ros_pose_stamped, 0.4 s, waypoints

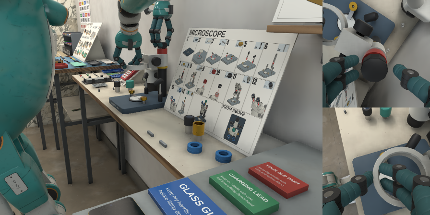R 392 -4 156, 13 51 -85, 97 -25 0, 4, tips 0 -10 145, 12 11 147, -12 12 146. L 539 -9 232, 0 1 -100, 89 45 0, 47, tips 0 32 146, 12 -32 147, -12 -32 147. Base. Camera 34 -898 305, 46 83 -31, 87 -49 0
right_pose: {position: {x: 0.3924, y: -0.0036, z: 0.1559}, orientation: {x: -0.761, y: -0.588, z: -0.216, w: 0.169}}
right_gripper: {position: 0.0039}
right_thumb: {thumb_x: 0.0000, thumb_y: -0.0095, thumb_z: 0.1452}
right_index: {index_x: 0.0115, index_y: 0.0114, index_z: 0.1467}
right_middle: {middle_x: -0.0115, middle_y: 0.0116, middle_z: 0.1459}
left_pose: {position: {x: 0.5389, y: -0.0087, z: 0.2316}, orientation: {x: -0.524, y: -0.852, z: -0.002, w: 0.002}}
left_gripper: {position: 0.0469}
left_thumb: {thumb_x: 0.0000, thumb_y: 0.0323, thumb_z: 0.1456}
left_index: {index_x: 0.0115, index_y: -0.0317, index_z: 0.1469}
left_middle: {middle_x: -0.0115, middle_y: -0.0318, middle_z: 0.1469}
base: {forward: 0.0000, left: 0.0000, turn_left: 0.000}

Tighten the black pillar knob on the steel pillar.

right_pose: {position: {x: 0.3914, y: -0.0033, z: 0.1561}, orientation: {x: -0.758, y: -0.592, z: -0.214, w: 0.170}}
right_gripper: {position: 0.0000}
right_thumb: {thumb_x: 0.0000, thumb_y: 0.0034, thumb_z: 0.1391}
right_index: {index_x: 0.0115, index_y: -0.0005, index_z: 0.1418}
right_middle: {middle_x: -0.0115, middle_y: -0.0002, middle_z: 0.1410}
left_pose: {position: {x: 0.5377, y: -0.0082, z: 0.2315}, orientation: {x: -0.347, y: -0.938, z: -0.001, w: 0.002}}
left_gripper: {position: 0.0407}
left_thumb: {thumb_x: 0.0000, thumb_y: 0.0273, thumb_z: 0.1455}
left_index: {index_x: 0.0115, index_y: -0.0258, index_z: 0.1469}
left_middle: {middle_x: -0.0115, middle_y: -0.0258, middle_z: 0.1469}
base: {forward: 0.0001, left: 0.0004, turn_left: 0.000}
